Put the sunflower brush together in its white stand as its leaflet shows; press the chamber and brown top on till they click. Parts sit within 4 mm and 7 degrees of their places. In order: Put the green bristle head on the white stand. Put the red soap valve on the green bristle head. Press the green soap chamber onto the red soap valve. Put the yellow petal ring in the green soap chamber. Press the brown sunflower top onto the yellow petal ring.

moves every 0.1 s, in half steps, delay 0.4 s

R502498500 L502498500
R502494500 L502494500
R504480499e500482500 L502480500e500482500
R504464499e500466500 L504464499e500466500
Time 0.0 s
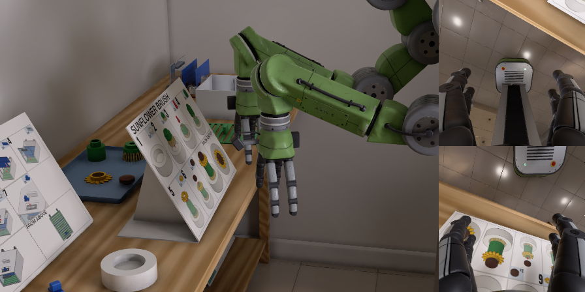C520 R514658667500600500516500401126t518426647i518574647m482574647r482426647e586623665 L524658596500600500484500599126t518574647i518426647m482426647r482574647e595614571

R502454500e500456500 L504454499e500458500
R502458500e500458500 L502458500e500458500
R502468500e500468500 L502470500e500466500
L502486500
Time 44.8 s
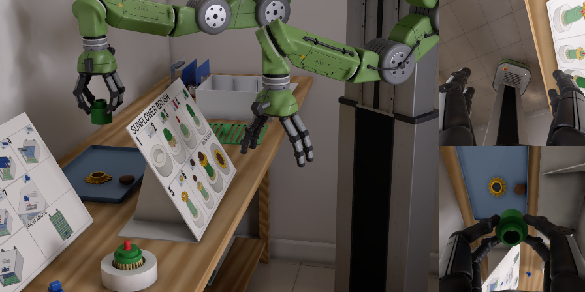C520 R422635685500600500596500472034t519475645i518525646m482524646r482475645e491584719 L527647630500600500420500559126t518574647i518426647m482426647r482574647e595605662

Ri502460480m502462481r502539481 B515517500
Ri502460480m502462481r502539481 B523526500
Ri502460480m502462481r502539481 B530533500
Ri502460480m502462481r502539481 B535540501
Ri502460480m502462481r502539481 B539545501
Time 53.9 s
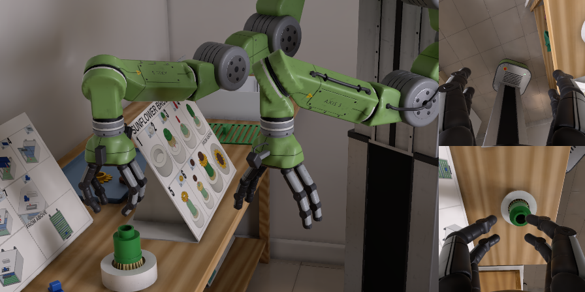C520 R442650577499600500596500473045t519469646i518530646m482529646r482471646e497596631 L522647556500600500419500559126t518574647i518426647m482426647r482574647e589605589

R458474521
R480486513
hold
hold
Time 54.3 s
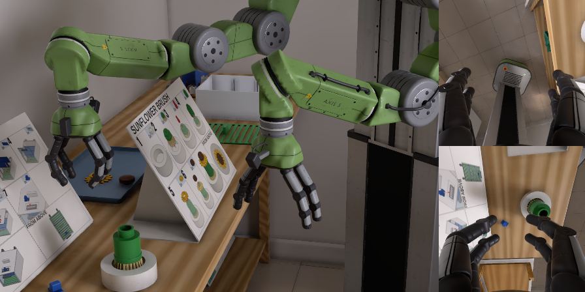C520 R426638583500600500596500473046t519469646i518531646m482530646r482470646e486585631 L522647556500600500419500559126t518574647i518426647m482426647r482574647e589605589

R502498501
hold
hold
B497496500
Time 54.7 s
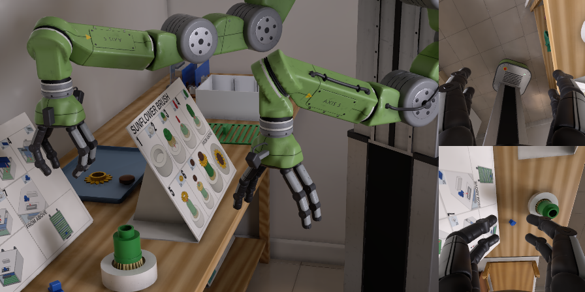C520 R420635586500600500596500473047t519469646i518531646m482531646r482469646e482582631 L522647556500600500419500559126t518574647i518426647m482426647r482574647e589605589

B492488500
B487480500
B481472500
B476464500
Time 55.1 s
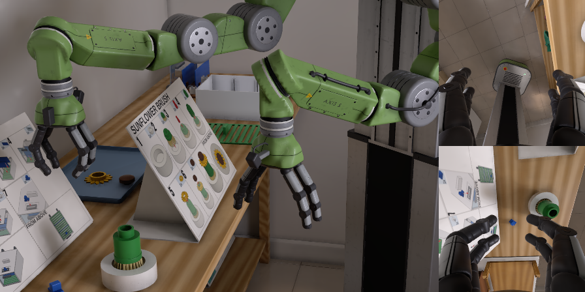C520 R420635586500600500596500473047t519469646i518531646m482531646r482469646e482582631 L522647556500600500419500559126t518574647i518426647m482426647r482574647e589605589

B472458500
B469453500
B466449500
B463446500
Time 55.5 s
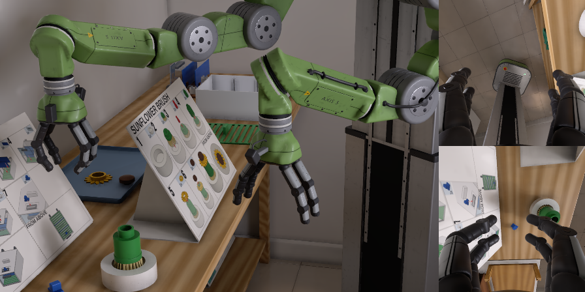C520 R419635594500600500596500473047t519469646i518531646m482531646r482469646e482582641 L521647564500600501419499559126t518574647i518426647m482426647r482574647e589605598

B462444500
B462443500
B463445500
B464447500
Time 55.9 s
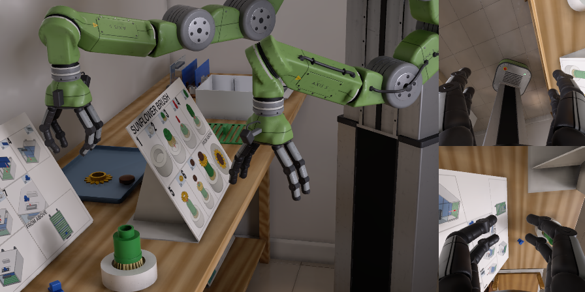C520 R418635620500600500596500473047t519469646i518531646m482531646r482469646e480582665 L520647589500600500419500559126t518574647i518426647m482426647r482574647e587605622

B467450500
B470455500
B473460500
B477467500
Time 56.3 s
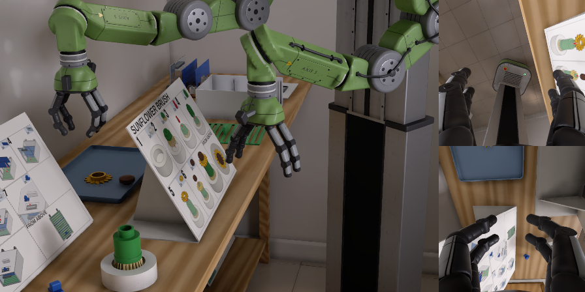C520 R416635649500600500596500473047t519469646i518531646m482531646r482469646e479582694 L518647619500600500419500559126t518574647i518426647m482426647r482574647e586605652

B483474500
B488482499
B494491500
hold
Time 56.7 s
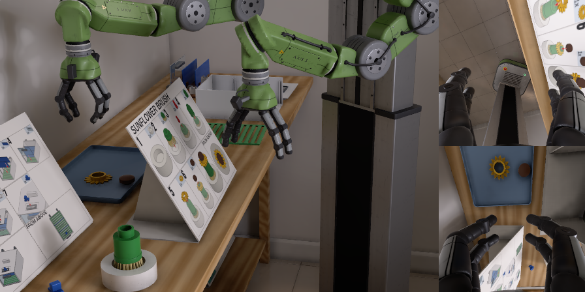C520 R414635674500600500596500473047t519469646i518531646m482531646r482469646e477581718 L517647644500600500419500559126t518574647i518426647m482426647r482574647e584605676

hold
hold
hold
hold
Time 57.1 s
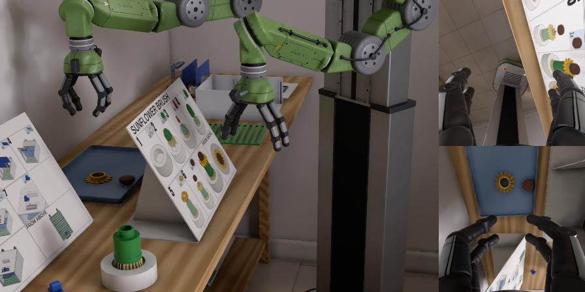C520 R414635684500600499596500473047t519469646i518531646m482531646r482469646e477581728 L516647654500600500419500559126t518574647i518426647m482426647r482574647e583605686

hold
hold
hold
hold
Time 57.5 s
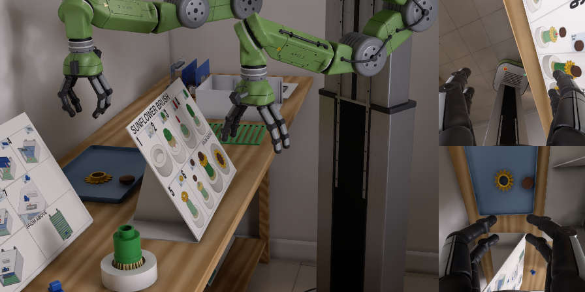C520 R414636682500600500596500473047t519469646i518531646m482531646r482469646e477582728 L516647652500600500419500559126t518574647i518426647m482426647r482574647e583605686

hold
R499516510
R494534521
R490556533
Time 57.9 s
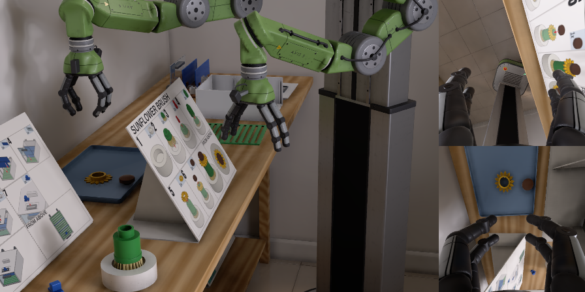C520 R414635683500600500596500473047t519469646i518531646m482531646r482469646e477582728 L516647653500600500419500559126t518574647i518426647m482426647r482574647e583605686

R488572542500500500500
R489582545
R493584544
R502584542
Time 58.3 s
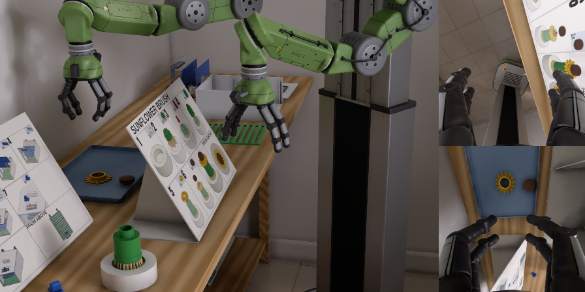C520 R413639685500600500596500473047t519469646i518531646m482531646r482469646e476584729 L516647653500600500419500559126t518574647i518426647m482426647r482574647e584605686

R509586542
R512584539
R515582536
R514566525
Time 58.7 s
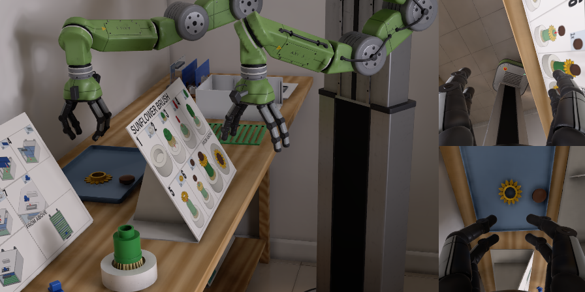C520 R410656694501600500596500473047t519469646i518531646m482531646r482469646e476592734 L516647653500600500419500559126t518574647i518426647m482426647r482574647e583605686

R508546515
R504524507
hold
hold
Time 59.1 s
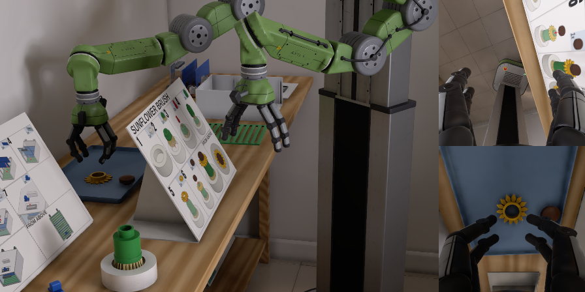C520 R412675702501600500596500473047t519469647i518531646m482531646r482469646e479601739 L516647653500600500419500559126t518574647i518426647m482426647r482574647e584605686

hold
hold
R504506501t500502500i500498500m500498500r500502500
R504516501t500505499i500493499m500493499r500507499
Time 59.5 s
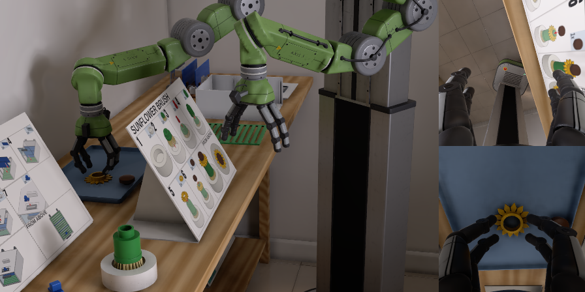C520 R413682704500600500596500473047t519469647i518531646m482531646r482469646e480604740 L516647653500600500419500559126t518574647i518426647m482426647r482574647e583605686

R503520503t500502500i500498500m500499500r500501500
R501518502t500506499i500492499m500492499r500508499
R502510501t500499501i500502501m500502501r500498501
R504502501
hold
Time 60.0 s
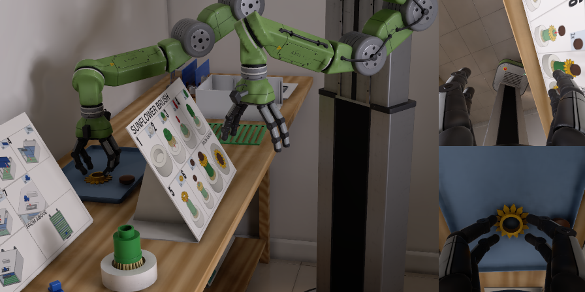C520 R413684704500600500596500473043t519471646i518529646m482529646r482471646e480604740 L516647653500600500419500559126t518574647i518426647m482426647r482574647e583605686

Rt500503500i500497500m500497500r500503500
Rt500509500i500490500m500490500r500510500
Rt500513500i500487500m500488500r500512500
Rt500503499i500496499m500496499r500503499
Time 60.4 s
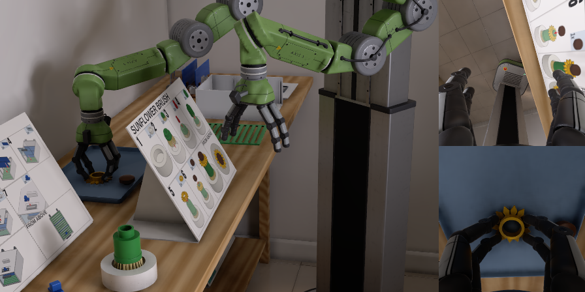C520 R413687704500600500596500473039t519472647i518527647m482527646r482473646e479604740 L516647653500600500419500559126t518574647i518426647m482426647r482574647e583605686

Rt500510496i500485495m500485495r500515495
Rt500519491i500473487m500473487r500527487
R502494501t500524489i500466483m500466483r500534483
R502474501i500468483m500468483
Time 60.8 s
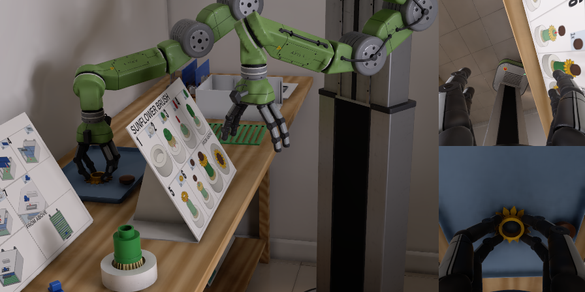C520 R413687704500600500596500473026t519480647i518521647m482521647r482479647e479604740 L516647653500600500419500559126t518574647i518426647m482426647r482574647e583605686

R499448496m500469484
R492426483
R484410470
R479404458
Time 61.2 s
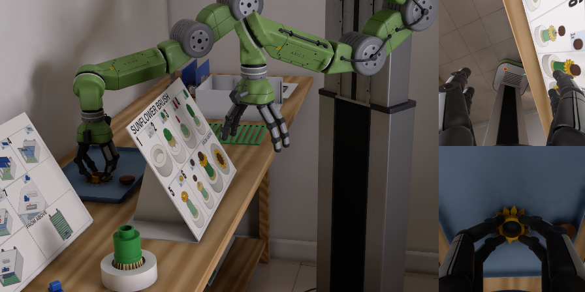C520 R413686704500600500596500473020t519483646i518518646m482518645r482482645e479604740 L516647653500600500419500559126t518574647i518426647m482426647r482574647e583605686

R479404452
R490404449
R503404453
R522406459
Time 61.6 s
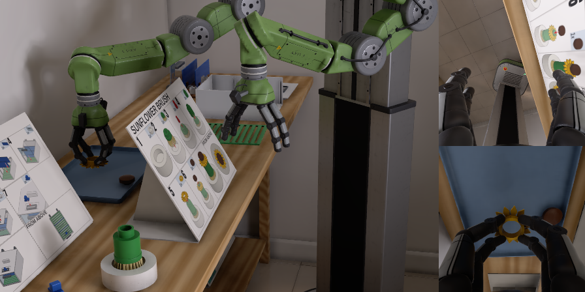C520 R411672701500600500596500473019t520483645i518518645m482517645r482482645e478600738 L516647653500600500419500559126t518574647i518426647m482426647r482574647e583605686

R538410463
R543428475
R537450486e517478492 Le496502499
R523476494
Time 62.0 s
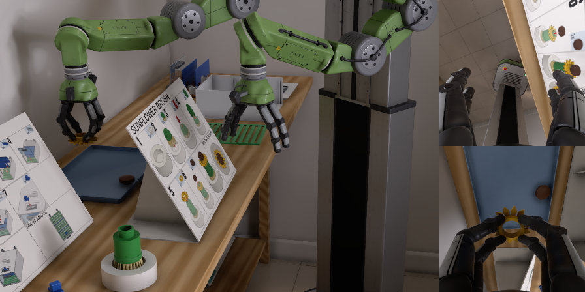C520 R408652690500600500596500473019t520483645i518518645m482517645r482482645e474588732 L516647653500600500419500559126t518574647i518426647m482426647r482574647e583605686

R508492500
hold
hold
hold
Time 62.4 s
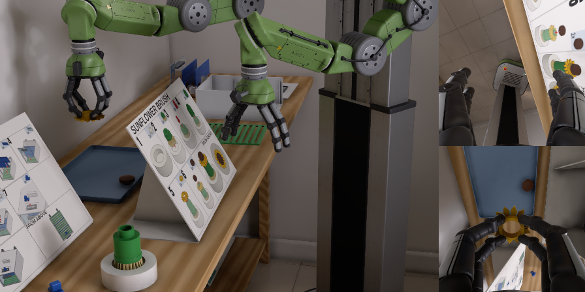C520 R416636684499600500596501473019t520483645i518517645m482517645r482482645e478584729 L517647653500600500419500559126t518574647i518426647m482426647r482574647e583606686

hold
hold
R505498504
hold
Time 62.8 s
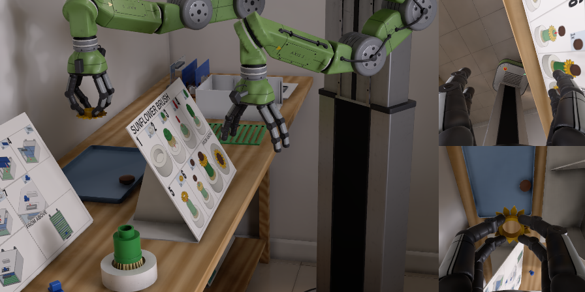C520 R417635684500600500596500473019t520483645i518517645m482517645r482482645e479583729 L516647653500600500419500559126t518574647i518426647m482426647r482574647e583606686

hold
hold
B501502500
B505507500
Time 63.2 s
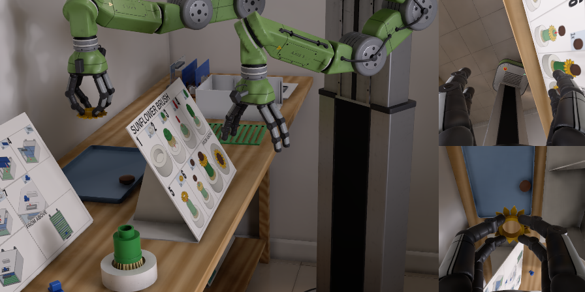C520 R417635684500600500596500473019t520483645i518517645m482517645r482482645e479583729 L516647653500600500419500559126t518574647i518426647m482426647r482574647e583606686

B511516500
B517524500
B522532499
B526539499
Rt498521490i501469484m501469484r501532484 B530545500
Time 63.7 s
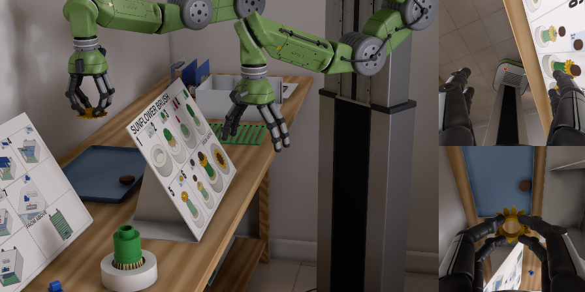C520 R417635683500600500596500473019t520483645i518517645m482517645r482482645e479583728 L516647652500600500419500559126t518574647i518426647m482426647r482574647e583606684

Ri501469484m501469484r501532484 B534549500
Ri501469484m501469484r501532484 B536552500
R501498502i501469484m501469484r501531484 B538554499
Ri501469484m501469484r501531484 B538555499
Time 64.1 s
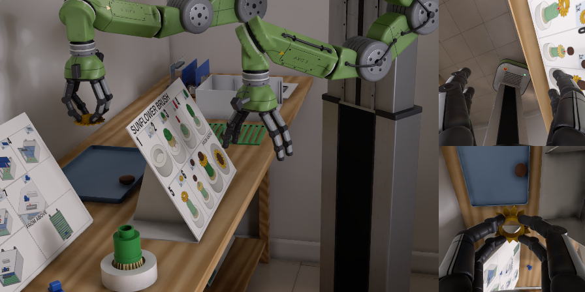C520 R417635667500600500596500473019t520483645i518517645m482517645r482482645e480583712 L517647636500600500419500559126t518574647i518426647m482426647r482574647e584606668

Ri501469484m501469484r501531484 B538556499
Ri501469484m501469484r501531484 B537555500
Ri501469484m501469484r501531484 B536552500
Ri501469484m501469484r501531484 B532547500
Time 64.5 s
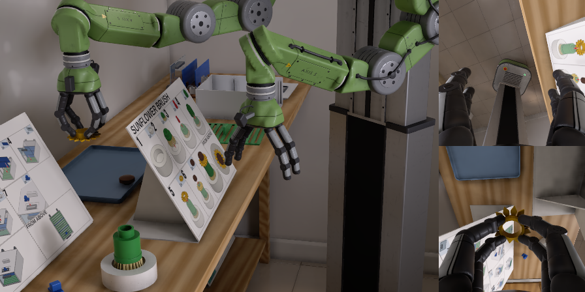C520 R419635640500600500596500473019t519483645i518517645m482517645r482482645e481583685 L518647608500600500419500559126t518574647i518426647m482426647r482574647e585606641

Ri501469484m501469484r501531484 B529542500
Ri501469484m501469484r501531484 B525535500
Ri501469484m501469484r501531484 B520528499
Ri502469484m502469484r501531484 B514521499
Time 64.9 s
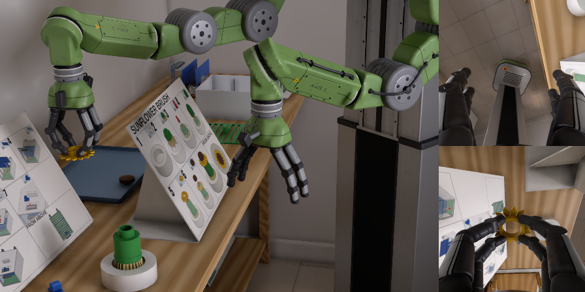C520 R420635611500600500596500472019t519483645i518517645m482517645r482482645e482583656 L519647579500600500420500559126t518574647i518426647m482426647r482574647e586606612

Ri502469484m502469484r502532484 B508513500
Ri502469484m502469484r502532484 B503505500
Ri502469484m502469484r502531484
Ri502469484m502469484r502531484
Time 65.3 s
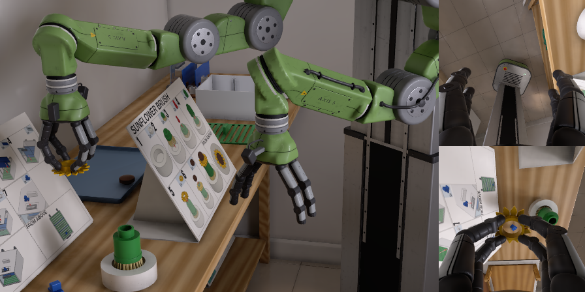C520 R421635591500600500596500472019t519483645i518517645m482517645r482482645e483583637 L520647560500600500420499559126t518574647i518426647m482426647r482574647e587606593

Ri502469484m502469484r502531484
Ri502469484m502469484r502532484
Ri502469484m502469484r502532484
Ri502469484m502469484r502531484
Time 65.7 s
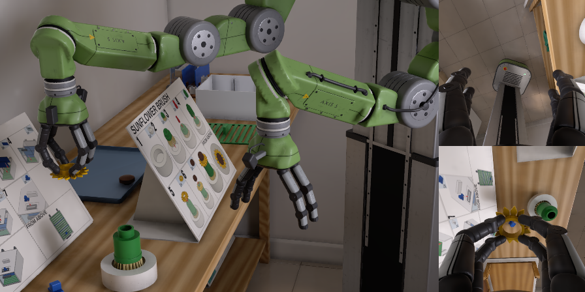C520 R421635588500600500596500472019t519483645i518517645m482517645r482482645e483583633 L520647556500600500420500559126t518574647i518426647m482426647r482574647e588606589

Ri502469484m502469484r502531484
Ri502469484m502469484r502532484
Ri502469484m502469484r502532484
R506500502i502469484m502469484r502532484
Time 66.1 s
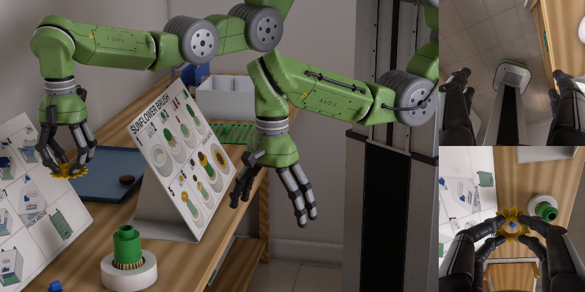C520 R420635588500600500596500472019t519483645i518517645m482517645r482482645e483583633 L520647557500600500420500559126t518574647i518426647m482426647r482574647e587606589

R519504493i502469484m502469484r502531484
R536512483i502469484m502469484r502531484
R560522473i502469484m502469484r502532484
R574530467i502469484m502469484r502532484
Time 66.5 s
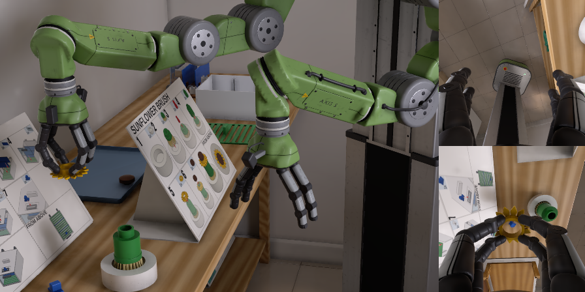C520 R421635588500600500596500472019t519483645i518517645m482517645r482482645e483583633 L520647557500600500420500559126t518574647i518426647m482426647r482574647e587606589

R577538464i502469484m502469484r502532484
R574546467i502469484m502469484r502531484
R567556469i502469484m502469484r502531484
R555560474i502469484m502469484r502532484
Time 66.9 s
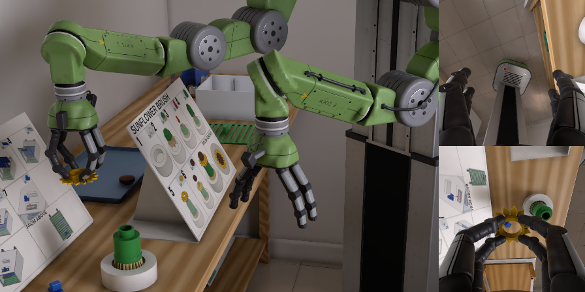C520 R428638585500600500596500472019t519483645i518517645m482517645r482482645e488587633 L520647557500600500420500559126t518574647i518426647m482426647r482574647e587606589

R538552482i502469484m502469484r502532484
R521538491i502469484m502469484r502532484
R511520499i502469484m502469484r502531484
Ri502469484m502469484r502531484
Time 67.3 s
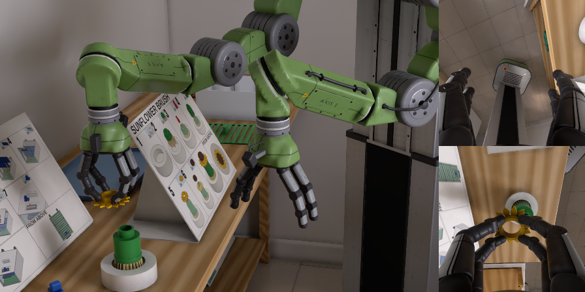C520 R444648577500600500596500472019t519483645i518517645m482517645r482482645e497596632 L520647557500600500420500559126t518574647i518426647m482426647r482574647e587606589

Ri502469484m502469484r502532484
Ri502469484m502469484r502532484
Ri502469484m502469484r502532484
Ri502469484m502469484r502531484
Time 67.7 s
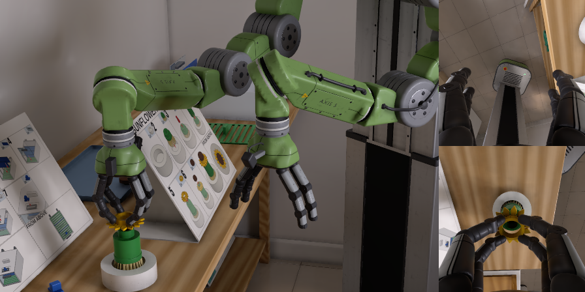C520 R449657575500600500596500472019t519483645i518517645m482517645r482482645e501601632 L520647556500600500420500559126t518574647i518426647m482426647r482574647e587606589

R500498500i502469484m502469484r502531484
Ri502469484m502469484r502532484
R500498500i502469484m502469484r502532484
Ri502469484m502469484r502532484
Ri502469484m502469484r502532484
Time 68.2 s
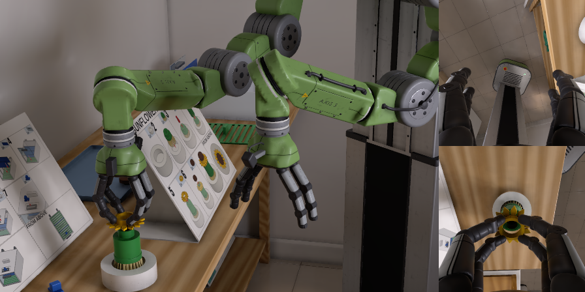C520 R449657575500600500596500472019t519483645i518517645m482517645r482482645e501601632 L520647557500600500420500559126t518574647i518426647m482426647r482574647e587606589

Ri502469484m502469484r502532484
R501502502i502469484m502469484r502532484
R504506501i502469484m502469484r502532484
R504510501i502469484m502469484r502532484
